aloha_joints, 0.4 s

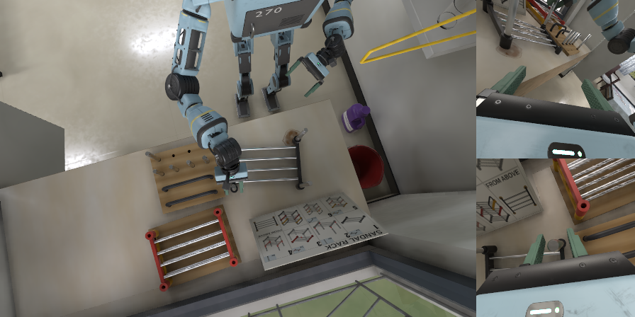R joints 60 30 -34 81 30 -77 29, 655 -303 151, 57 -4 -82, -8 -100 -1, 44. L joints -14 21 -18 131 -116 39 -35, 286 52 114, 50 -83 -24, -74 -55 37, 110. Torso joints 490. Base. Camera 708 -294 1190, -16 3 -99, 22 97 -1
[-0.242, 0.360, -0.312, 2.292, -2.017, 0.675, -0.605, 1.00, 1.045, 0.520, -0.601, 1.413, 0.520, -1.337, 0.512, 0.40, 0.490, 0.000, 0.000, 0.000]

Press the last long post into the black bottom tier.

[-0.242, 0.359, -0.312, 2.292, -2.018, 0.675, -0.605, 1.00, 1.092, 0.585, -0.575, 1.579, 0.581, -1.508, 0.557, 0.40, 0.490, 0.000, 0.000, 0.000]
